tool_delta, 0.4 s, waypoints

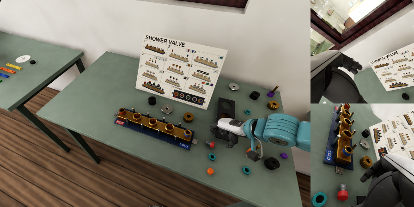R 256 536 272, 0 100 0, -58 0 81, 39, tips 15 9 124, 15 82 125, 6 43 74. L 0 37 401, -1 100 0, 5 0 -100, 96, tips 15 12 123, 21 -106 124, 4 -106 125. Base. Head -2 50. Camera 621, 0 77 64, 100 0 0

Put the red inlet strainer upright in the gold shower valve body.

R501503496500500535467t500518498i501483498m500500498
